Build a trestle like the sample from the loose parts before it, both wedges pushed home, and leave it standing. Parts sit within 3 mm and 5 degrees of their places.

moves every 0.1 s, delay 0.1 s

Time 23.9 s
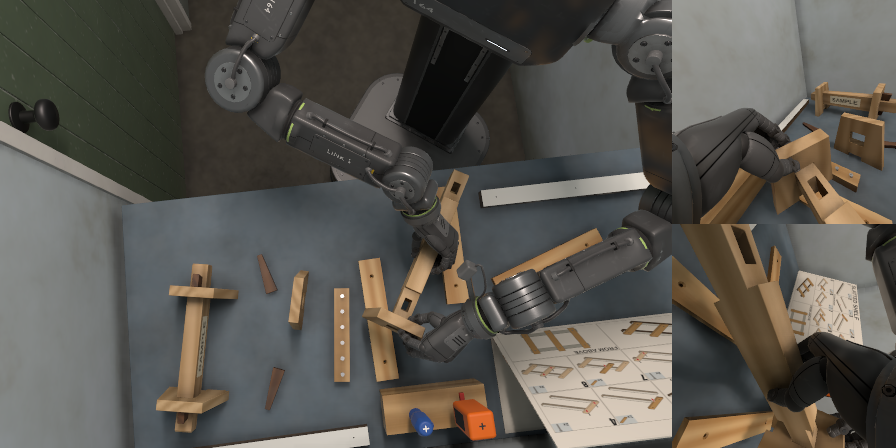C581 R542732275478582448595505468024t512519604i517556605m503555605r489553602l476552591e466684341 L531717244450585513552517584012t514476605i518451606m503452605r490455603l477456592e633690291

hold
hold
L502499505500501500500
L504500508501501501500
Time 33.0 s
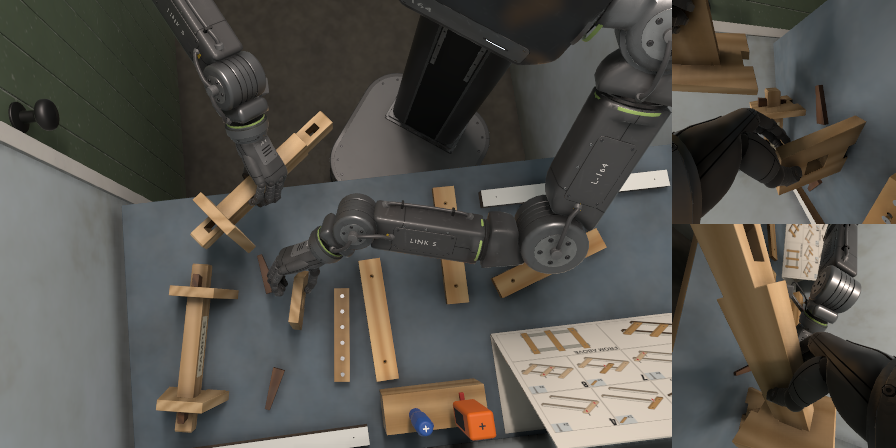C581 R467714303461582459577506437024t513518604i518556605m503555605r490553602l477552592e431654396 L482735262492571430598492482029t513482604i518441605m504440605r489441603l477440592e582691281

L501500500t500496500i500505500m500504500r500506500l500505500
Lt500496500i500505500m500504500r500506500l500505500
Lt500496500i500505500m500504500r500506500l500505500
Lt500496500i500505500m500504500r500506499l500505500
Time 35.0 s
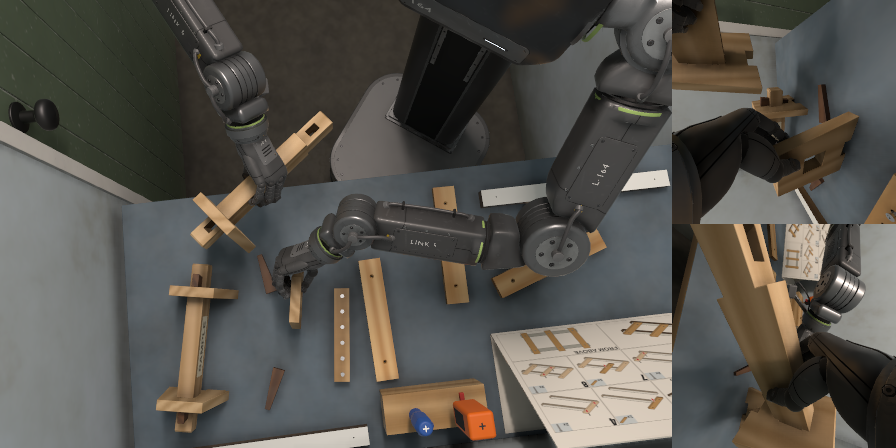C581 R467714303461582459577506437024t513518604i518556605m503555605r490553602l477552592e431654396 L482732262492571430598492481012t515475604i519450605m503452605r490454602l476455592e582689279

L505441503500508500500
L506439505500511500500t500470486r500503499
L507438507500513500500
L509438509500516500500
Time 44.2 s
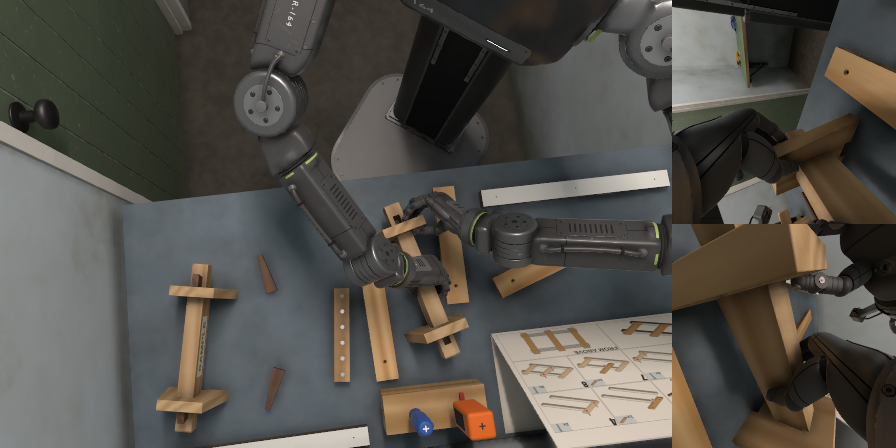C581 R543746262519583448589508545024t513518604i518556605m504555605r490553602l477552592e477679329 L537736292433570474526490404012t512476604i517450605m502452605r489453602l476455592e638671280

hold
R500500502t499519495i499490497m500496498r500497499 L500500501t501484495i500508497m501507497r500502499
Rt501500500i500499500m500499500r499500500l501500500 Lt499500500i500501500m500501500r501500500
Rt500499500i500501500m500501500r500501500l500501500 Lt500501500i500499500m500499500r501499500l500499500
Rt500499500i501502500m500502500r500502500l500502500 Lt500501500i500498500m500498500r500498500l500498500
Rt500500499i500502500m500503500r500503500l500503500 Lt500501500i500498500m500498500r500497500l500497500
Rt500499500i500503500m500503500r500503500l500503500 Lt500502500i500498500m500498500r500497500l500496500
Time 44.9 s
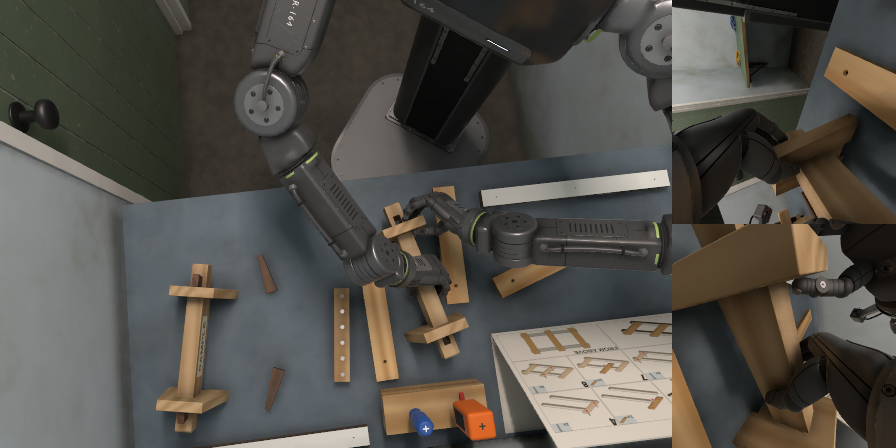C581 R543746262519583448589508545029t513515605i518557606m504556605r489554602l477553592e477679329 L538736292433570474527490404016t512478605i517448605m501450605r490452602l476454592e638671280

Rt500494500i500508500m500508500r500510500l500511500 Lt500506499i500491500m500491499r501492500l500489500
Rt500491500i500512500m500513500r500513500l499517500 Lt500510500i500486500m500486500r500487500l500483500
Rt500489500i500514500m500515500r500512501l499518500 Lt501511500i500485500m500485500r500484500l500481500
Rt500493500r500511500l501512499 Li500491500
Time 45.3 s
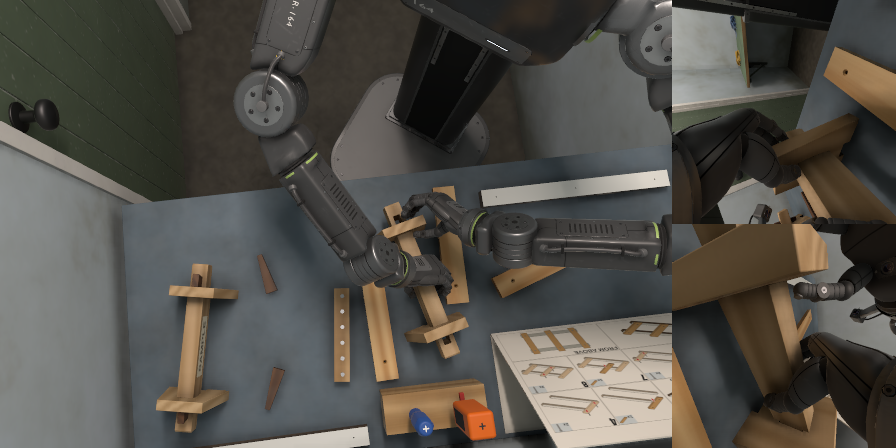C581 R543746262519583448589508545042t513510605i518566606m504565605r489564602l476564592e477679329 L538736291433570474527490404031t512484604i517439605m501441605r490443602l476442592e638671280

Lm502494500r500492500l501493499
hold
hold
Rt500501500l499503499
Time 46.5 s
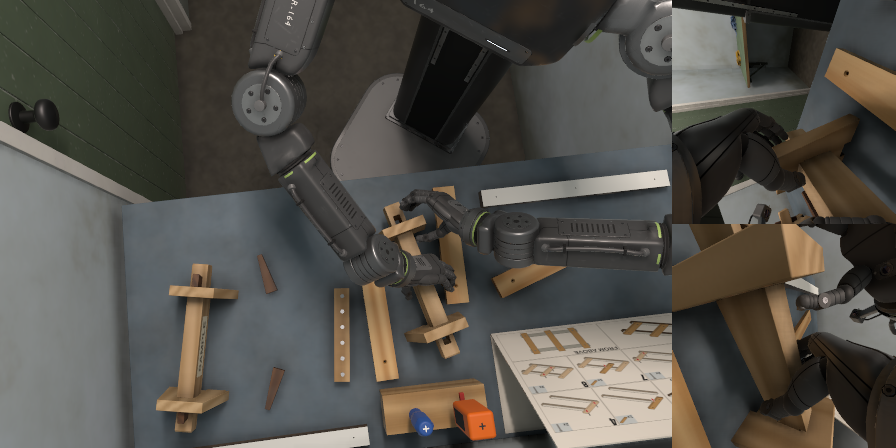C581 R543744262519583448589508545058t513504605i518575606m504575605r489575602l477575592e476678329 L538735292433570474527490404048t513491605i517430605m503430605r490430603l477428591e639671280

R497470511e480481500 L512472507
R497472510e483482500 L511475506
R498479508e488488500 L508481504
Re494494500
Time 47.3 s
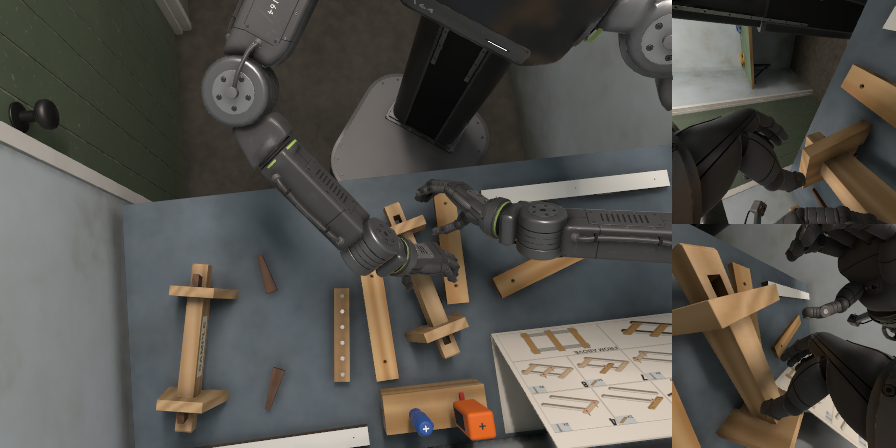C581 R542732266519583448589508545058t513504605i518575606m504575605r489575602l477575592e467671329 L543723294433570474527490404048t513491605i517430605m503430605r490430603l477428591e646663281

Li500499500m500501500
Lt499504501i499494501m500510496r500505499l500501500
Lt500511500i498487500m501525483r500520490l501514500
Lt500516499i496484499m501529468r501535471l505534487
Lt500515498i496488498m501520467r502528459l505536469
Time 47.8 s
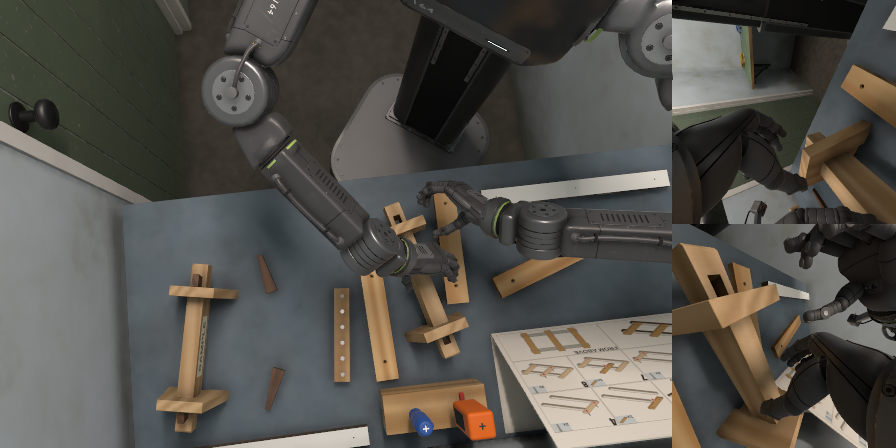C581 R542732266519583448589508545058t513504605i518575606m504575605r489575602l477575592e467671329 L543723294433570474527490404053t513502605i515417606m504455587r490453590l479446590e646663281

Li498494498r501513466l503521462
hold
Lm500501495l500500491
Lm500500496r500500498l501500498
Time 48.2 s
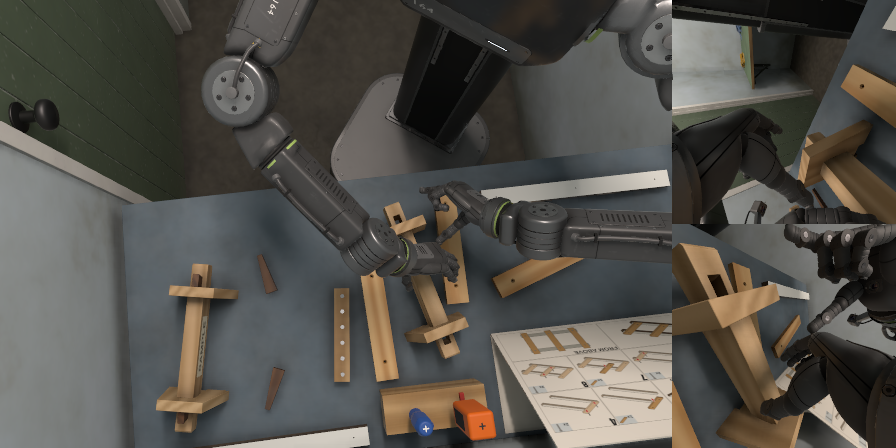C581 R542732266519583448589508545058t513504605i518575606m504575605r489575602l477575592e467671329 L543723294433570474527490404059t512510603i513414605m505463566r491466557l482468553e646663281

R496497503500502498500 L497497502502498500500t500495501i499505500l500499498
R490495506500507494500 L494494502505495499500t500489501i499511500
R481493509501511491500 L489490503509491497500t500487501i500510500e493500494
R474492513501515488500 L485488504511488496500t500488500
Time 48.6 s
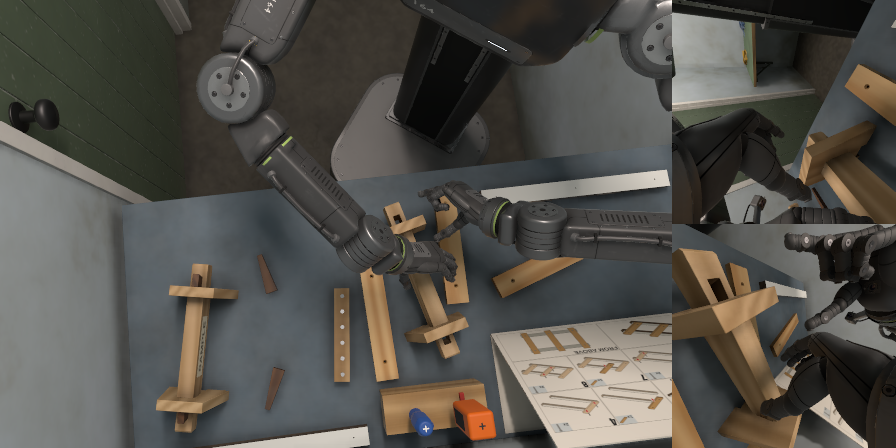C581 R540731267520583447591505541058t513504605i518575606m504575605r489575602l477575592e466671331 L542722294434571474530493405046t513503605i512424607m505463563r491466555l482467551e645663281

R468493515501516487500 L481487506512486496500t500495500i500498499
R464494517500517487500 L479488506513485496500t500491500i500507500m500500499r500500499l501500499
R462495517500517487500e469507542 L478488506513485496500t500498500i500501500r501500500
R462494518500517487500 L478488505513485496500t500499500i500501500
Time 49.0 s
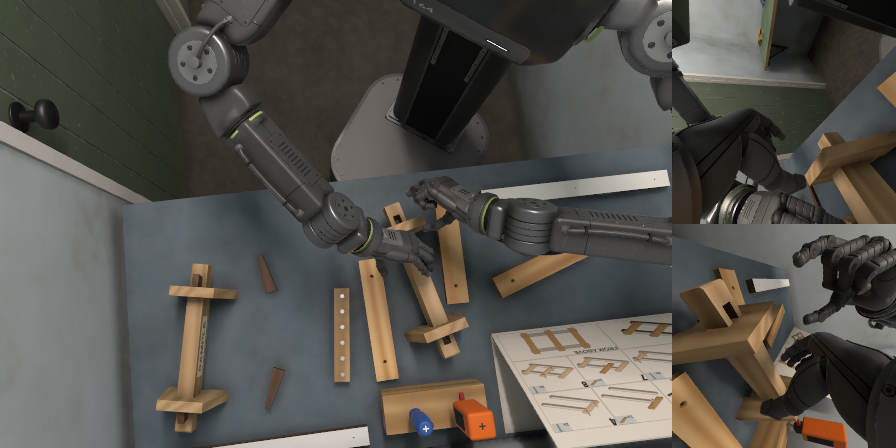C581 R528729272521580444597489521058t513504605i518575606m504575605r489575602l477575592e452674345 L535718295443579476547506412032t513491605i513430606m505463562r492466555l482467550e640665278

R461495518501517487500 L478489505513485496500t501487499i501512499m500500499r500500499l500500499
R461496518501517487500 L478489505514485496500t500499500i500501500m500500501r499500500l500501500
R460497518501517486500 L478490506514486496500t500493499i500507499m500501500
R461497518500517486500 L477490506513486497500t500506500i500495500m500500501r500500501l500500501
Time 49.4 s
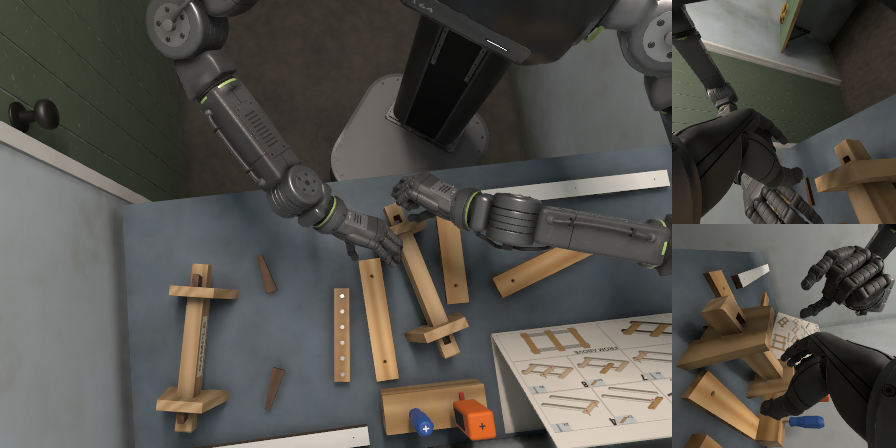C581 R514727277522577441596473501058t513504605i518575606m504575605r489575602l477575592e445677361 L528715296451585480562517423025t513487604i513434605m505463562r491466555l482468550e635670276

R461497518500517487500 L477490506513485497500
R461497518500517487500e494509548 L478490505513485497500
R462497518500517487500 L478490504513485496500t500502500
R462497517501517487500 L479491504513485496500
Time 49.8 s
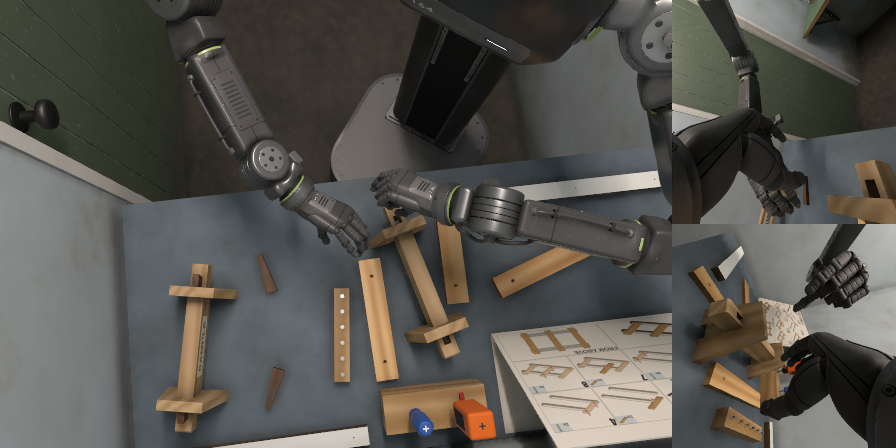C581 R503726282522575437590460484058t513504605i518575606m504575605r489575602l477575592e442680374 L521712298457589485573524436031t513491604i513431605m505463563r492466556l482467551e630674276

R464497516501517487500 L479492505514485496500
R467498515500517487500 L480492504514485496500
R473499513500516488500 L483493503512486497500
R481499510500513490500 L487494503511488497500
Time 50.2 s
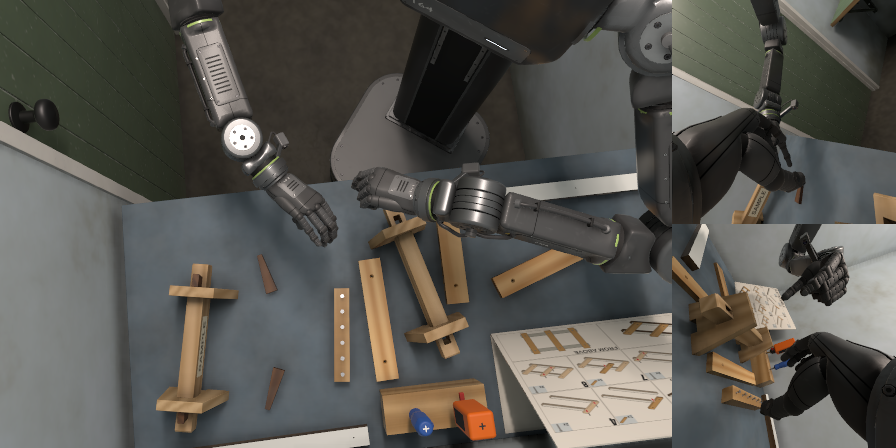C581 R489725288520572433577446465058t513504605i518575606m504575605r489575602l477575592e444684392 L514710299464593493585530456031t513491604i513431605m505463563r492466556l482467551e621681276

R489499506500509494500 L492496502508491498500
R495499503
R499499501500502499500
hold
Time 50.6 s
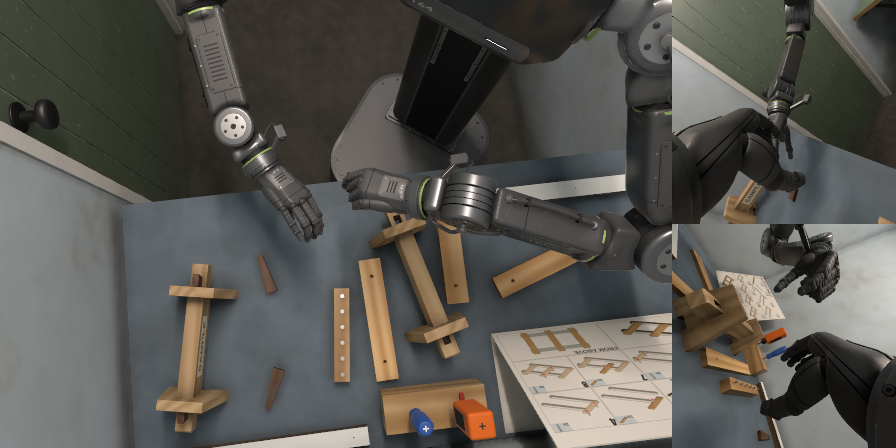C581 R486725289519571432570442459058t513504605i518575606m504575605r489575602l477575592e445685396 L511709300466594497589531465031t513491604i513431605m505463563r492466556l482467551e618684277

hold
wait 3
R502500500 L502500501
hold
hold
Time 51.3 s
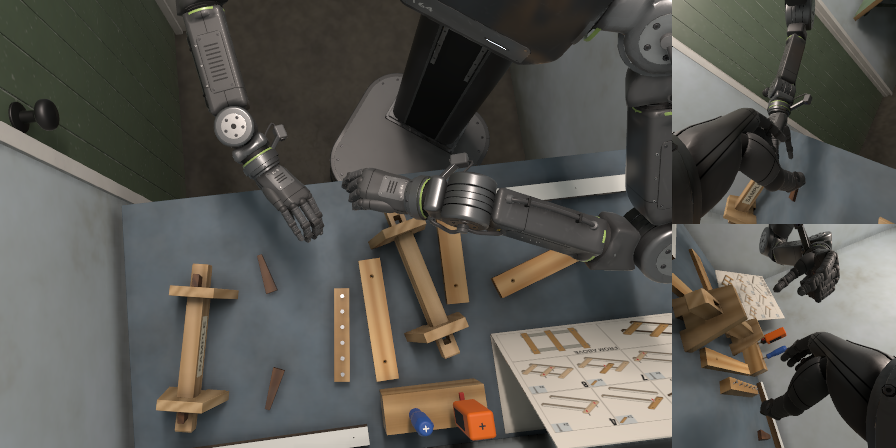C581 R486725289519571432570442459058t513504605i518575606m504575605r489575602l477575592e445685396 L512709300466594497589531465031t513491604i513431605m505463563r492466556l482467551e619684277

hold
hold
B501502495
L501499500 B506508482
B512516464
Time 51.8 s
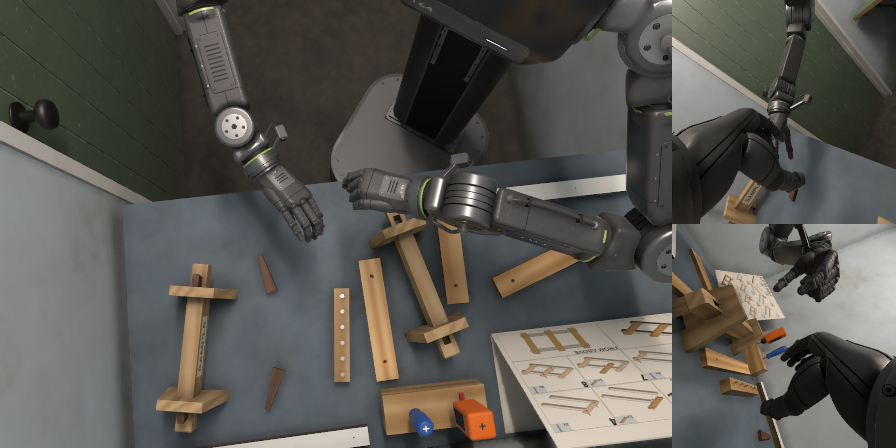C581 R486725289518571432570442459058t513504605i518575606m504575605r489575602l477575592e445685396 L512709300466594497588531465031t513491604i513431605m505463563r492466556l482467551e619684277

B517523449
B520527441
B521527441
B518524448
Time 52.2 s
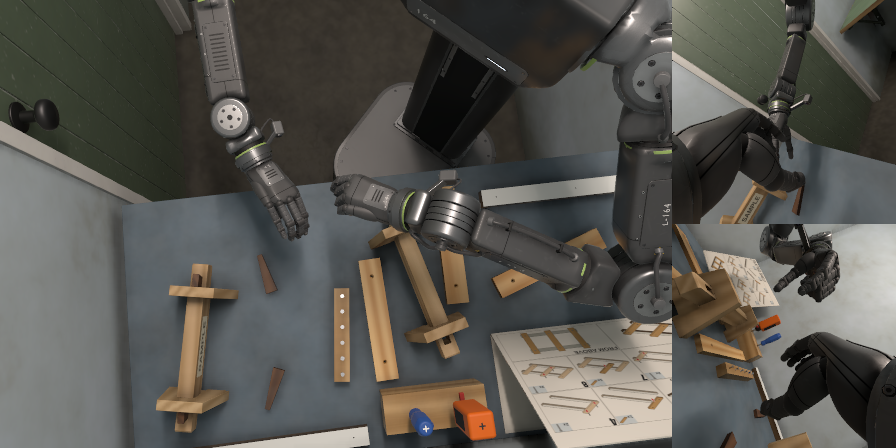C581 R479725290509571430564442449058t513504605i518575606m504575605r489575602l477575592e453685401 L506709297466594502583531453031t513491604i513431605m505463563r492466556l482467551e609683260

B513517462
B506508480
hold
R501499504
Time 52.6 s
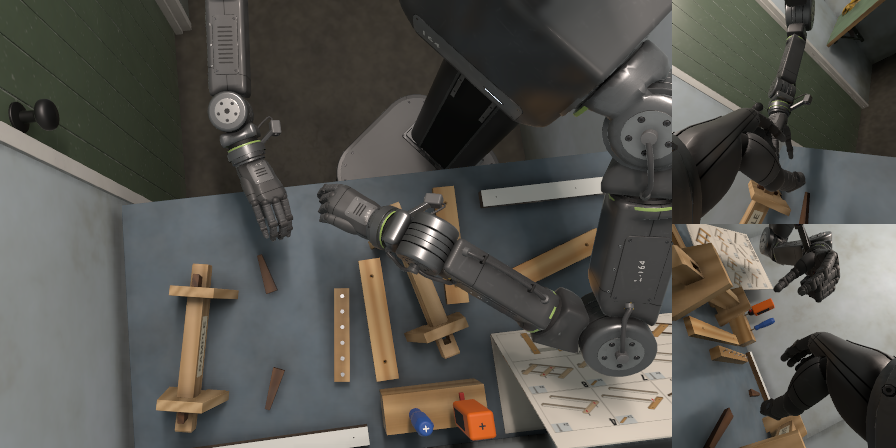C581 R473726290501571430558442442058t513504605i518575606m504575605r489575602l477575592e460685405 L500709294467594506577531444031t513491604i513431605m505463563r492466556l482467551e598683246

hold
hold
hold
hold
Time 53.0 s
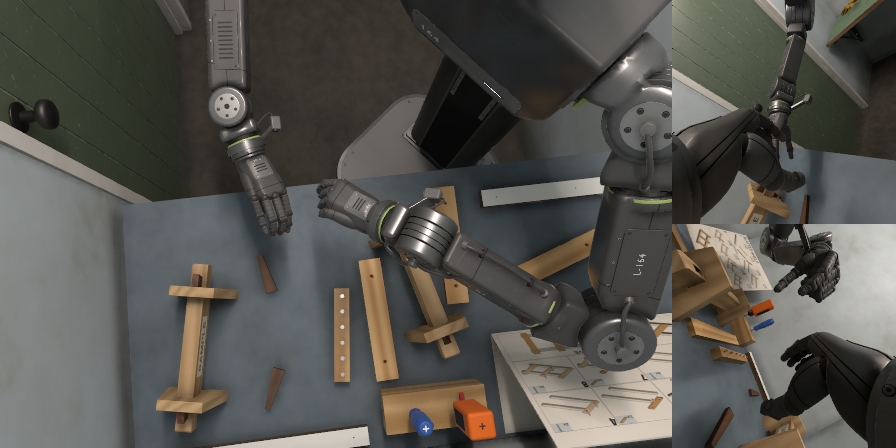C581 R473725291501571429558442442058t513504605i518575606m504575605r489575602l477575592e460685405 L500709295467594506577531444031t513491604i513431605m505463563r492466556l482467551e598683246

hold
hold
L498492497503496498500
L494487491506492496500
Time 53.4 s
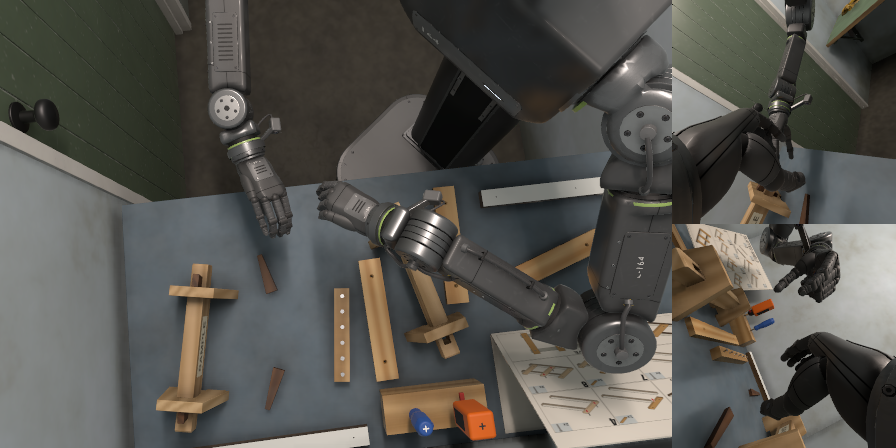C581 R473725291501571429558442442058t513504605i518575606m504575605r489575602l477575592e460685405 L500709295467594506577531444031t513491604i513431605m505463563r492466556l482467551e598683246

L488488484509488494500
L484495478511486493500
L480503474512485493500
L479510472513484493500
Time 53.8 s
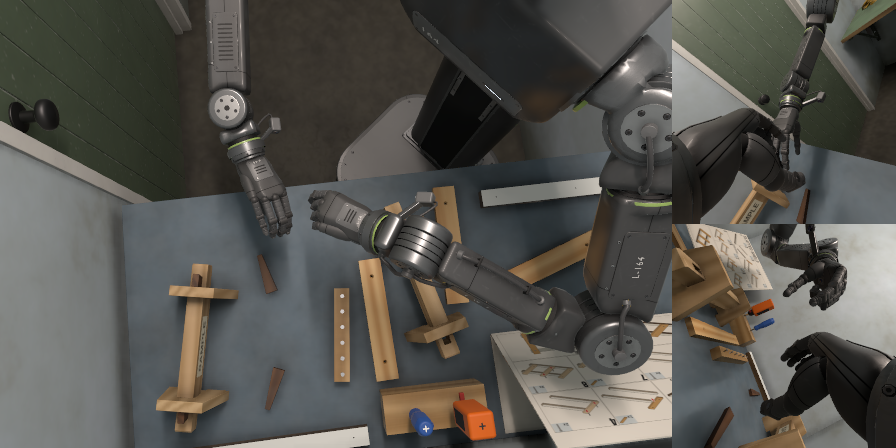C581 R473725291501571429558442442058t513504605i518575606m504575605r489575602l477575592e460685405 L497706291471595511584530456031t513491604i513431605m505463563r492466556l482467551e596683246

L478515471513484493500
L478519470513484492500
L477523470513484492500
L477525470512484492500
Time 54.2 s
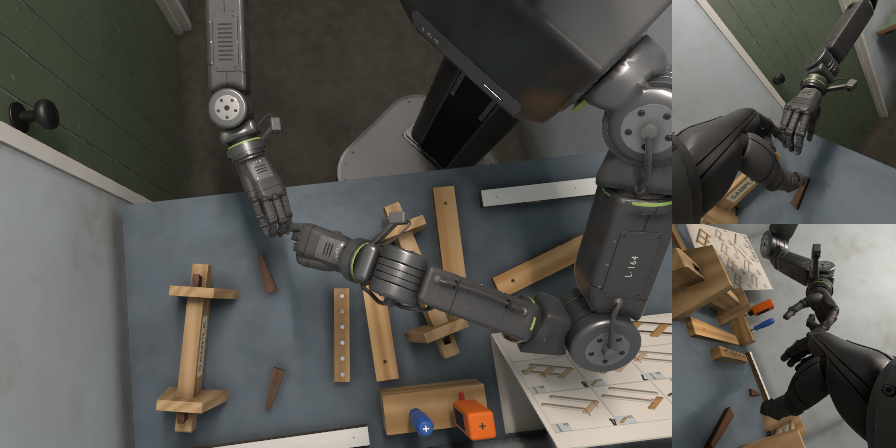C581 R473725291501571429558442442058t513504605i518575606m504575605r489575602l477575592e460685405 L488711280478595523594527480031t513491604i513431605m505463563r492466556l482467551e591685247

L477528471512484493500
L477531471512484493500
L477535472512484492500
L477538472512484492500
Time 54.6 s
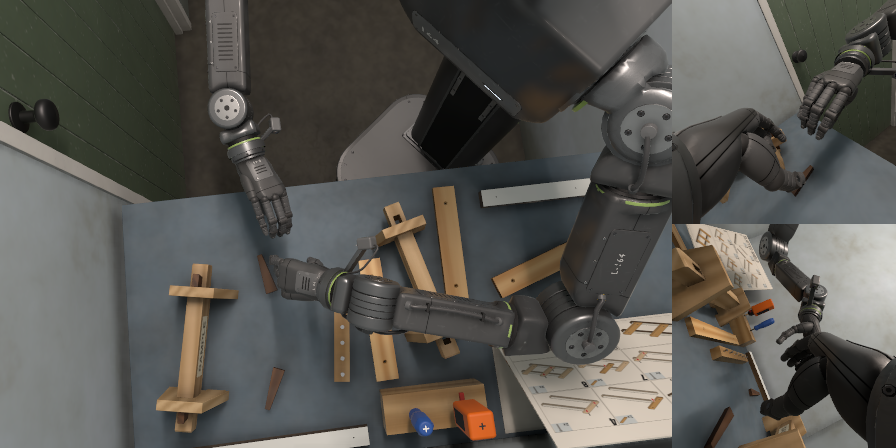C581 R473725291501571429558442442058t513504605i518575606m504575605r489575602l477575592e460685405 L481719271481593532598521498031t513491604i513431605m505463563r492466556l482467551e587687249

L477543473512484492500
L478547476512484493500
L481550481511484493500
L484551486510486494500
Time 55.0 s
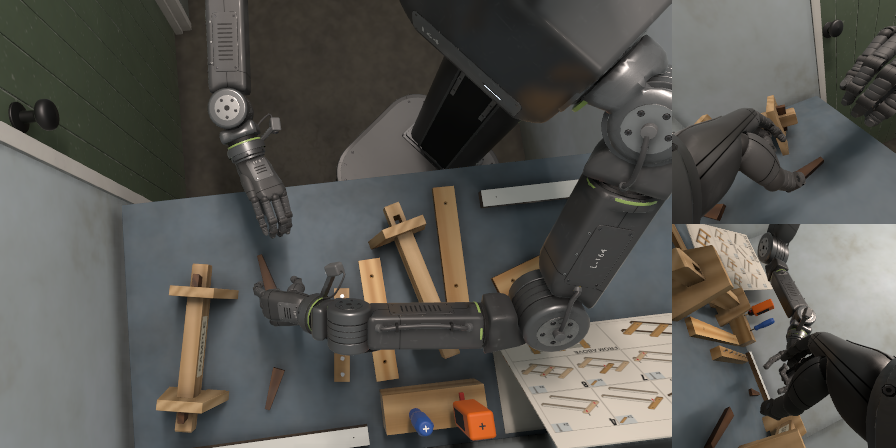C581 R473725291501571429558442442058t513504605i518575606m504575605r489575602l477575592e460685405 L472735261483588544597508521031t513491604i513431605m505463563r492466556l482467551e575692255

L489545492507489495500
L494536497504493497500
L498522500502496498500
hold
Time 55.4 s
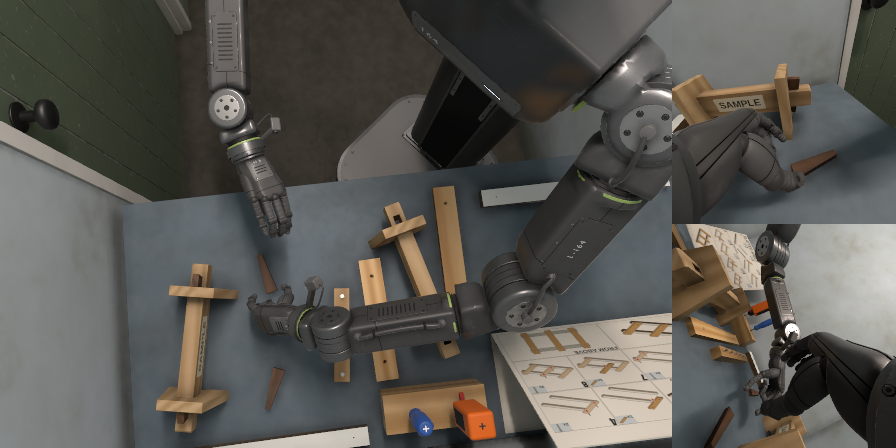C581 R473725291501571429558442442058t513504605i518575606m504575605r489575602l477575592e460685405 L468750259482585550595501533031t513491604i513431605m505463563r492466556l482467551e568694261

hold
hold
hold
L499509503t500496500i500503500
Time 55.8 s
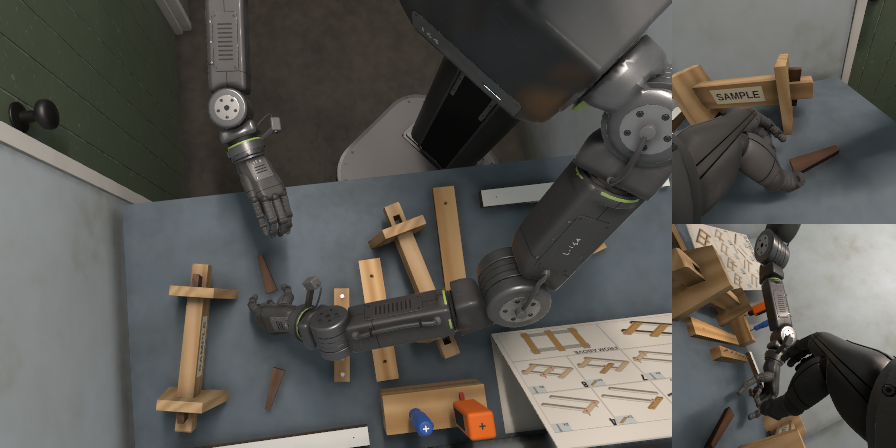C581 R473725291501571429558442442058t513504605i518575606m504575605r489575602l477575592e460685405 L468752259482585550594500534031t513491604i513431605m505463563r492466556l482467551e568694261

L498518506499500501500t500494500i500505500
L497523508
L499521507t500496500i500505500
L500513505t500496500i500505500
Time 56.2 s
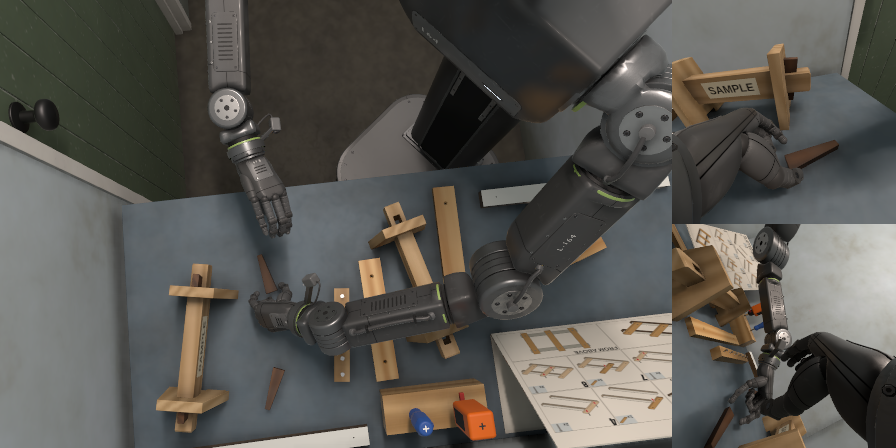C581 R473725291501571429558442442058t513504605i518575606m504575605r489575602l477575592e460685405 L467757260482585550594501534024t513486604i513435605m505463563r492466556l482467551e565695264

L501506503i500505500
Lt500496500i500505500
L501500500t499496500i499505500
Lt499496500i499505500
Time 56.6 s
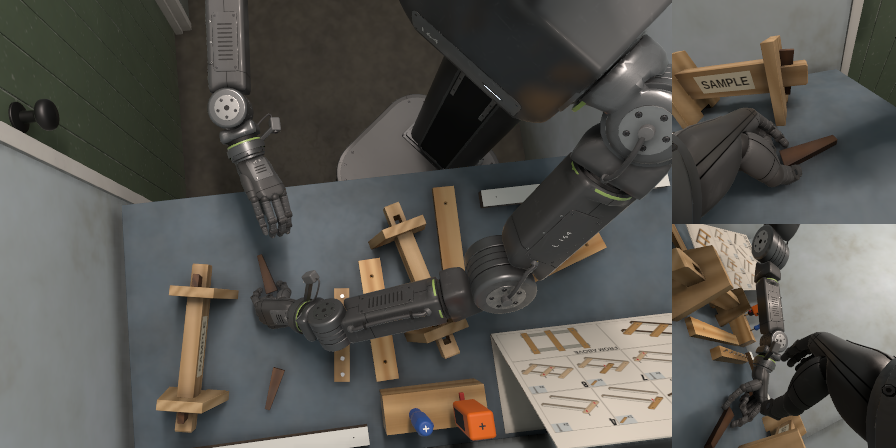C581 R473725291501571429558442442058t513504605i518575606m504575605r489575602l477575592e460685405 L467760261482585549594501534017t513482604i513441606m505463563r492466556l482467551e564696266

Lt500496500i500506500
Lt500496500i500506500
Lt500495500i501506500
Lt501490497i502511496m500500499r500500499l500500499
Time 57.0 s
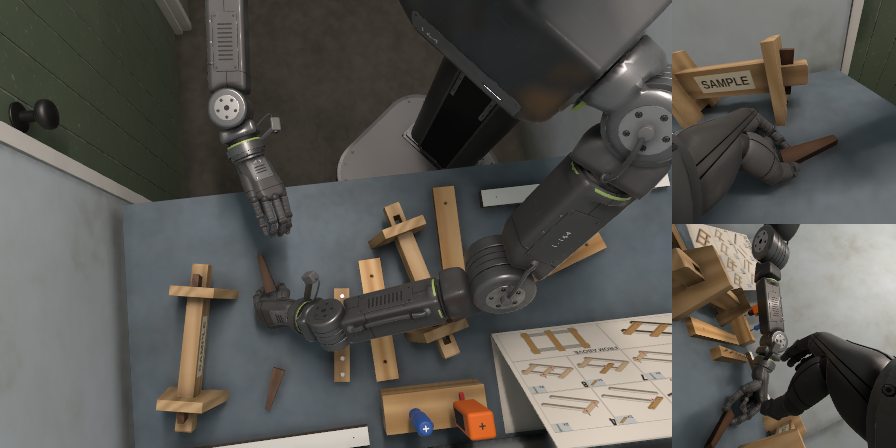C581 R473725291501571429558442442058t513504605i518575606m504575605r489575602l477575592e460685405 L467760261482585549594501534011t512478605i513446606m505463563r492466556l482467551e564696266

Lt502478492i504522490m500500497r500500497l500500498
Lt504469486i506529484l501500498
Li505527486m500500497l501500498
Li504528485m500500497r500500498l501500498
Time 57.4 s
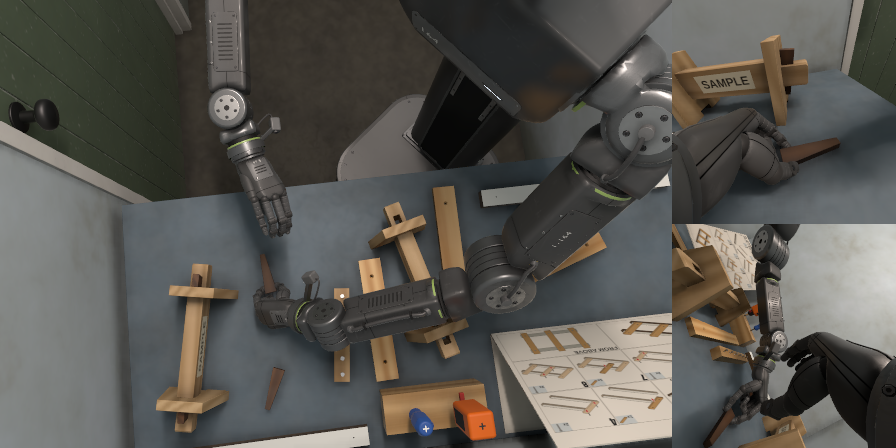C581 R473725291501571429558442442058t513504605i518575606m504575605r489575602l477575592e460685405 L467760261482585549594501534008t512476604i513448605m505463560r492466553l482467548e564696266

Lr500500498
Lm500500497r500500498l500500498
hold
L501493500m500500498r500500498l500500498
